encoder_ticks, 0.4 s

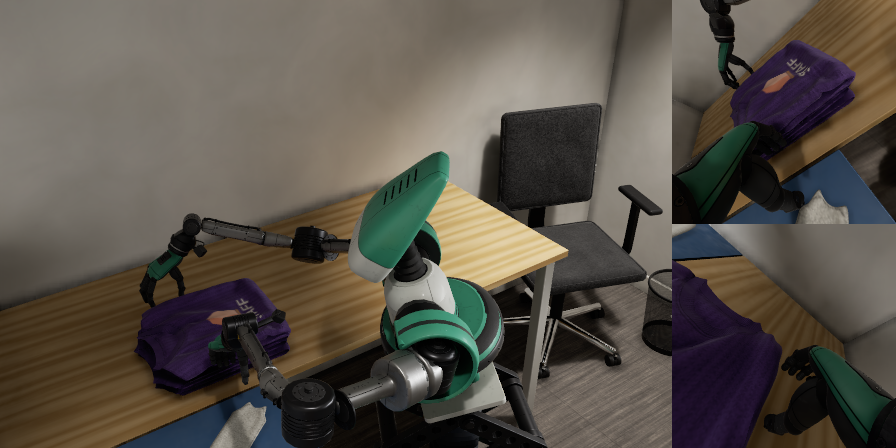R joints 81 37 -35 56 66 -73 -25, 724 -323 87, 3 1 -100, 88 48 3, 69, tips 15 5 125, 21 89 125, 4 89 125, -13 88 122, -27 86 110. L joints 116 37 -100 108 91 -51 10, 506 -12 84, -1 5 -100, -47 88 5, 71, tips 15 -4 125, 21 -90 125, 4 -90 125, -13 -90 122, -27 -91 108. Torso joints 145. Base. Camera 298 1257 1209, -3 -86 -50, -100 6 -4
2968,2464,1647,2686,2796,1214,1760,69,15,5,125,21,89,125,4,89,125,-13,88,122,-27,86,110,3366,2468,911,3271,3087,1471,2157,71,15,-4,125,21,-90,125,4,-90,125,-13,-90,122,-27,-91,108,145,0,0,2048

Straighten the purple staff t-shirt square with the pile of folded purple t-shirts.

3021,2486,1656,2762,2771,1129,1867,70,15,4,125,21,89,125,4,89,125,-13,90,122,-27,90,109,3383,2514,913,3325,3025,1495,2243,71,15,-4,125,21,-90,125,4,-90,125,-13,-90,122,-27,-91,109,145,0,0,2048
